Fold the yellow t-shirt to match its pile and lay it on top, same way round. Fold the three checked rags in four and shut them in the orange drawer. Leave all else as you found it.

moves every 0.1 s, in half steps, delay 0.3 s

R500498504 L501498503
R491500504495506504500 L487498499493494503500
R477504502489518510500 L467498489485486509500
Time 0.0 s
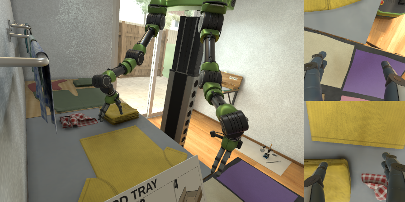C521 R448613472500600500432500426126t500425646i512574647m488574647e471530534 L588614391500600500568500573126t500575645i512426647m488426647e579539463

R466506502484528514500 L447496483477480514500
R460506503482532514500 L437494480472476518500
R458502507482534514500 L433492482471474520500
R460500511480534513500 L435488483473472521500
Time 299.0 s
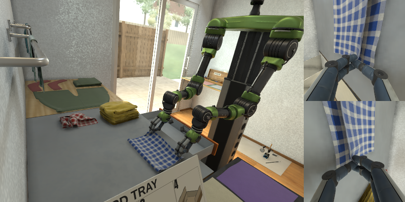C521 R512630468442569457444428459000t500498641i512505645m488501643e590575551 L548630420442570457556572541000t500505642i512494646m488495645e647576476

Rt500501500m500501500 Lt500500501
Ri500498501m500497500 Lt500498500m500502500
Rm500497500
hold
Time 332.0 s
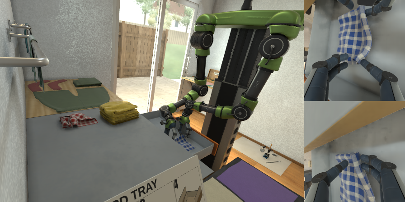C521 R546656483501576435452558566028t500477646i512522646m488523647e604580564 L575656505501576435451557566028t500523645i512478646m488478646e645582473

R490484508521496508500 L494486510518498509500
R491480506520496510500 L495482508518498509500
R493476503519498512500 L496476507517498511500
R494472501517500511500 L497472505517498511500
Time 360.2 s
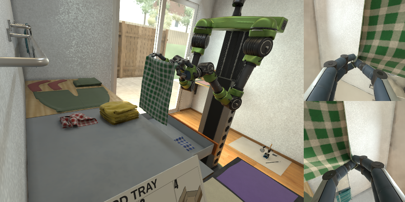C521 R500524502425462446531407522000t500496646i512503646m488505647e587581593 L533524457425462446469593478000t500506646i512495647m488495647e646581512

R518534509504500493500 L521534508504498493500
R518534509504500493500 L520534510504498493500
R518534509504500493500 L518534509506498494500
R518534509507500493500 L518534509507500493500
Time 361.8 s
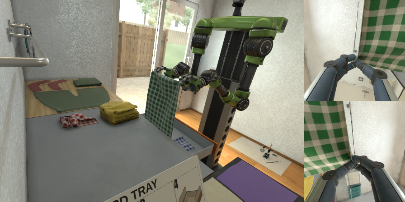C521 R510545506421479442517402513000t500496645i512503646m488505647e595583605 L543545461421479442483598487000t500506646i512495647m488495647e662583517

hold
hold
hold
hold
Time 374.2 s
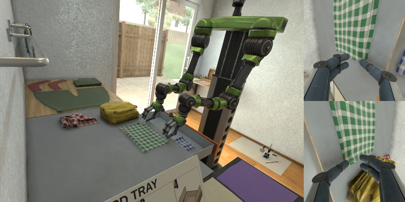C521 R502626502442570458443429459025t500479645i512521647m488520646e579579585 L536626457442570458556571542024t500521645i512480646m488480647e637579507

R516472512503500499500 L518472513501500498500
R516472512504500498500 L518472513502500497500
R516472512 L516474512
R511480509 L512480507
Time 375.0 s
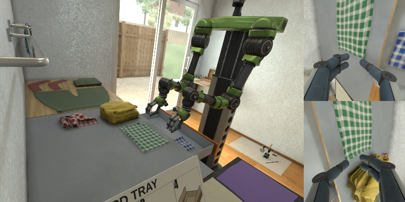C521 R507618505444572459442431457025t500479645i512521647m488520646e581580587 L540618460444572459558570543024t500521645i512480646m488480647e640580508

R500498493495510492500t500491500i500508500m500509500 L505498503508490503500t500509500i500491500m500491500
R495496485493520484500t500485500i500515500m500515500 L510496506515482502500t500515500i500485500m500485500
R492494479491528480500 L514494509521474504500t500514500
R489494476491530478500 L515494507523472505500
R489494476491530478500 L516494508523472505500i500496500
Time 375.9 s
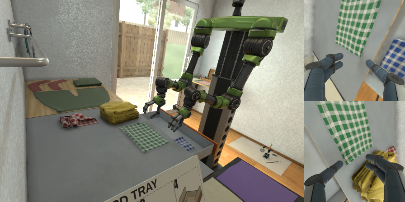C521 R504618500448578466424439477054t500464645i512535647m488535646e575577581 L543617461450577460545562564054t500536645i512465646m488465647e641580507

R491494478491530478500 L516496508523470505500
R491494478489530476500 L516496508525472506500
R491494478489530476500 L516494508525472506500
R491494478489530476500 L516494508523472505500
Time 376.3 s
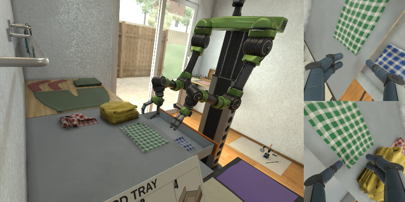C521 R503617497453583470414449495055t500463645i512535647m488535646e570574576 L546617463454581463531554579054t500536645i512465646m488465647e642580507

R491492478491530478500 L516494508523472505500
R491492478491530478500 L516494508523472505500
R491494478491530478500 L515494510523472505500
R500500477492532479500 L508498521521470501500
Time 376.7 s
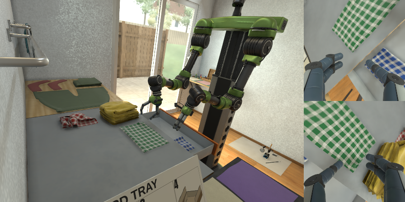C521 R501616493460587473409462513055t500463645i512535647m488535646e566572573 L548616464458584467515543589054t500536645i512465646m488465647e644581507

R510504473498536480500 L499504535521470497500
R520506472501538479500 L493508545520470491500
R521508471504538479500 L489510547521470489500
R520508472504538479500 L489510547521470489500
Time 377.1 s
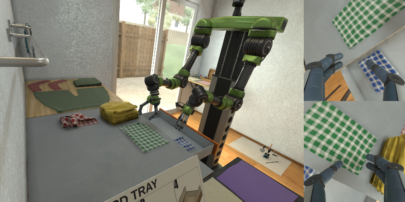C521 R500616488466591477409474532055t500463645i512535647m488535646e563569570 L550616467462588471499531595054t500536645i512465646m488465647e645581508

R521508473504536479500 L489508547521470489500
R521508473504536479500 L489508547521470489500
R521508473504538479500 L490508550521472489500
R520508472504538479500 L491508549521472489500
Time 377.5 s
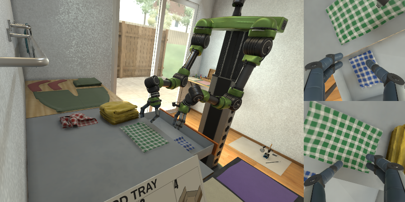C521 R504618484474595486416484551055t500463645i512535647m488535646e561566566 L548618475473593476483520597054t500536645i512465646m488465647e643580508

R520508472504538479500 L491508549521470489500
R521508473504538479500 L489510547521470489500
R521508473504538479500 L489510547521470489500
R521508473504538479500 L489508547520470491500
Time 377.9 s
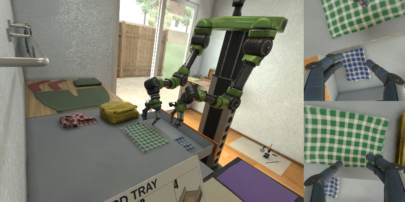C521 R507620479484598493427493568055t500463645i512535647m488535646e559563561 L547620483483597484468510594054t500536645i512465646m488465647e641580508

R519508474504536479500 L490508546520472491500
R513506482502524485500 L493504533513480494500
L498502518
hold
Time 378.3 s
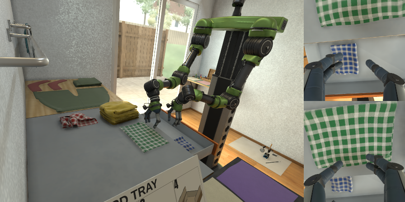C521 R511622474495600499444499583055t500463645i512535647m488535646e558560557 L545622491491599493452502588054t500536645i512465646m488465647e639580509

R503498502500502500500
hold
hold
hold
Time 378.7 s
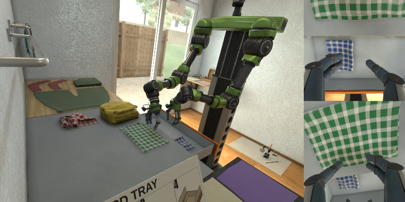C521 R512622473499600499448500586055t500463645i512535647m488535646e557559556 L544622493493600495448500586054t500536645i512465646m488465647e639580509

B503498501
B512494505
B524487511
B535481515
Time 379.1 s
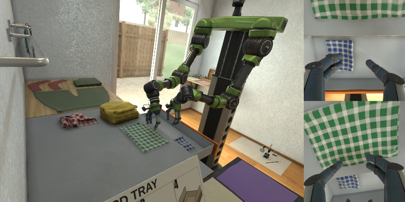C521 R512622473499600499449500586055t500463645i512535647m488535646e557559556 L544622493493600495448500586054t500536645i512465646m488465647e638580509

B543477518
B547475520
L499500502 B546475520
B540478518
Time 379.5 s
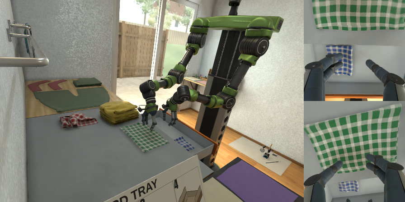C521 R501622466498600499445500584055t500463645i512535647m488535646e542558550 L533622487493600495445500583054t500536645i512465646m488465647e626579506

B532483514
B520489509
B508495504
hold
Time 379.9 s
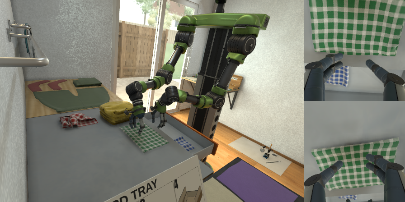C521 R486622455499600499441500581055t500463645i512535647m488535646e525559543 L517622478493600495441500580054t500536645i512465646m488465647e610580503

hold
hold
hold
hold
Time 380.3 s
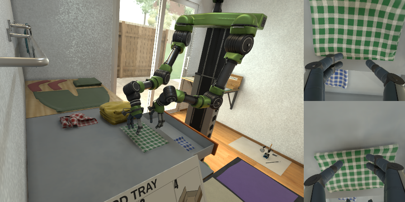C521 R486622454498600499440500580055t500463645i512535647m488535646e523559542 L517622478493600495440500580054t500536645i512465646m488465647e609580502

hold
hold
hold
hold
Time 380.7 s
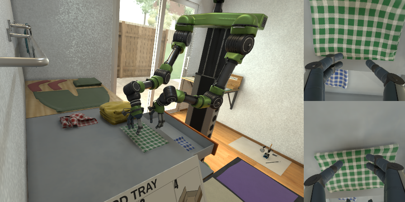C521 R485622454499600499440500580055t500463645i512535647m488535646e522559541 L516622477493600495440500580054t500536645i512465646m488465647e608580502

hold
hold
R501500503
R501508503 L501508503
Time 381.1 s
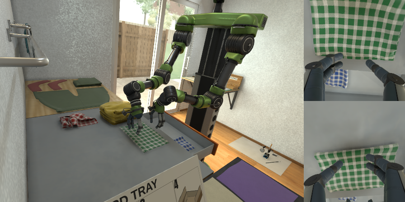C521 R486622454499600499440500580055t500463645i512535647m488535646e522559542 L516622477493600495440500580054t500536645i512465646m488465647e608580502

R501516506 L501516503
R500522507501500498500 L501524503
R500526507 L501526503
R499526506 L500528504500502500500
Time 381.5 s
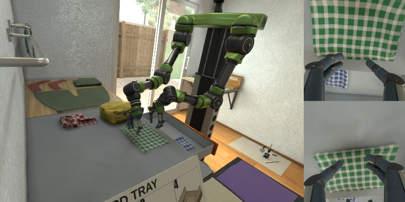C521 R485623454499600499440500580055t500463645i512535647m488535646e522559542 L516623477493600495440500580054t500536645i512465646m488465647e608580502

R499526506 L500526504
R500516504
L501508503
hold
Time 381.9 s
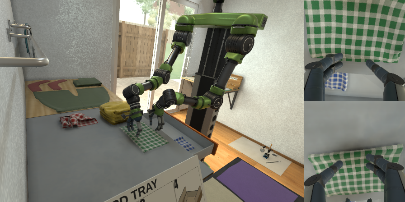C521 R485628455500600500440500580055t500463645i512535647m488535646e522558541 L516628478493600495441500580054t500536645i512465646m488465647e608580502

hold
hold
R501504503501502498500 L500504500
R499510502 L499510502
R499514502 L499514502
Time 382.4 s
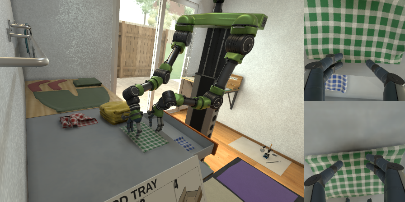C521 R485629455499600500440500580055t500463645i512535647m488535646e522558541 L516629478493600495441500581054t500536645i512465646m488465647e608580503

R499516502 L499516502
R499516502 L499516502
R499514502 L499514502
R501510503
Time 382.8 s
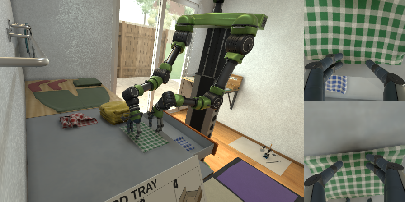C521 R485631455500600500441500581055t500463645i512535647m488535646e521557540 L515631478493600495441500581054t500536645i512465646m488465647e608580502

hold
hold
hold
L502500501
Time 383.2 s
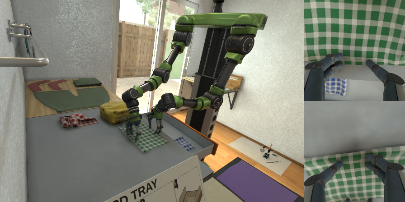C521 R484633455500600500441500581055t500463645i512535647m488535646e520556540 L515633478493600495441500581054t500536645i512465646m488465647e608580502

R502500501 L502502501
R502502501 L502504501
R502504501 L501506503
L499506502
L499506502
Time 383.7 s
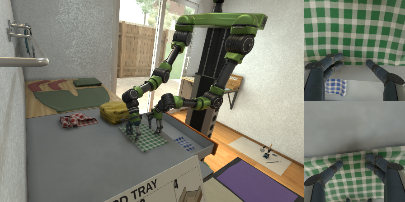C521 R485634455500600500441500581055t500463645i512535647m488535646e520556540 L515634478493600495441500581054t500536645i512465646m488465647e608580502

R501502503
R501504503 L502506501
hold
Lt500501500
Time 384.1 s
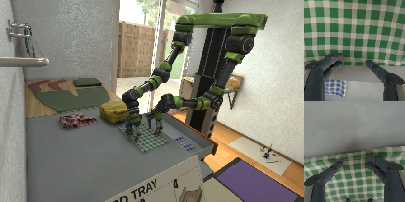C521 R485634455500600500441500581055t500463645i512536646m488535646e520556539 L515634478493600495441500581054t500536645i512465646m488464646e608580502

R502504501
hold
Rm500500501 L502504501t500501501
Rm500500501
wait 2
R500504504t500505500i500495500m500495500 Lt500495500i500505500m500505500
R499504506 L500506504
R497504508t500505500 L499506506t500495500
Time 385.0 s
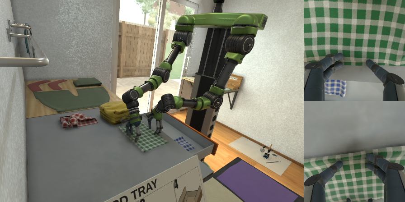C521 R485634455500600501441499581055t500463645i512536646m488536647e520555539 L515634478493600495441500581054t500536646i512465646m488465646e608580502

R499504509t500505500i500495500m500495500 L497504508t500495500i500505500m500505500
R499504509t500505500i500495500m500495500 L499504506t500495500i500505500
R497504508t500505500 L499506506t500495500i500505500m500504500
R497504508t500505500i500496500m500495500 L499506506t500495500i500505500m500504500
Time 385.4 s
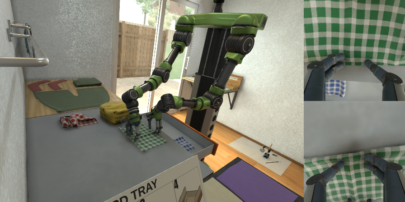C521 R484634456500600501441499581046t500468645i512531646m488532646e520556539 L514634479493600495441500581045t500532646i512470647m488469646e608579502

R499506509t500505500i500496500 L500506507t500495500i500505500m500504500
R499506509t500505500i500496500m500496500 L500506507t500495500i500505500m500504500
R499504509t500505500i500496500m500496500 L499506506t500495500i500505500m500504500
R499504509t500505500i500496501m500496501 L499506506t500495500i500505500m500504500
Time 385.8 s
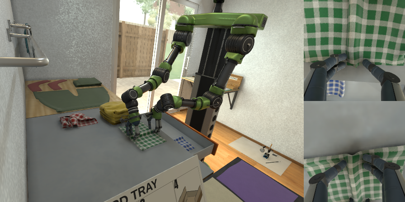C521 R483634457500600500441500581036t500474645i512527646m488527646e520556540 L513634480493600495441500581035t500527646i512475647m488473646e607579502

R498506511t500505500i500496501m500496501 L499506506t500495500i500505500m500504500
R498506511t500505500i500496501m500496501 L499506506t500495500i500505500m500504500
R498506511t500505500i500495500m500495500 L499506506t500496500i500505500m500504500
R499506509t500505500i500495500m500495500 L497506508t500496500i500505500
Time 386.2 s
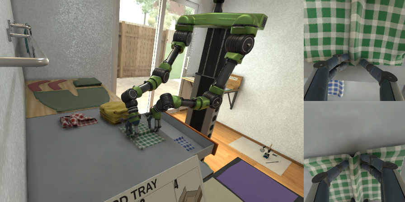C521 R483634458500600500441500581026t500480645i512523646m488523646e520557541 L513634480493600495441500581025t500521645i512481647m488477646e607579503

R499506509t500505500i500495500m500496500 L497506508t500496501i500505500m500504501
R499506509t500505500m500496500 L497506508t500496501i500505500
R497506508t500505500i500496500m500496500 L500506507t500496501i500505500m500504501
R497506508t500505500i500496501m500496501 L500506507t500495500i500505500m500505500
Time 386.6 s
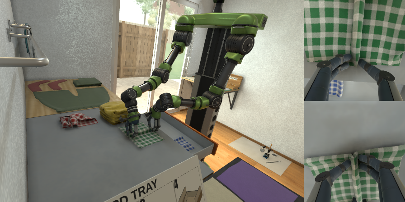C521 R482634459500600500441500581015t500485646i512517646m488517646e519557542 L512634482493600495441500581015t500516645i512486647m488480646e607579503

R496506510t500505500 L500506507t500495500i500505500m500505500
Rt500506499i500496500m500496500 Lt500495500i500506500m500505500
R500506507t500501499i500495500m500495500 L500506504500500500500t500495500i500507499m500505500
Rt500501499i500494500m500495500 Lt500500499i500505499m500505500
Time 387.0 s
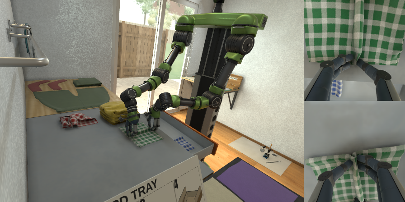C521 R481634459500600500441500581008t500489646i512514647m488514647e519558542 L511634483493600495441500581006t500511645i512490647m488485647e606579503

R501506506m500495500 Li500503499m500506500
Ri500494500m500494500 Lt500501500m500506500
R502506504i500499500m500494500 L503506502m500506500
Rt500502499i500500499m500494499 Lt500501500i500502499m500506500
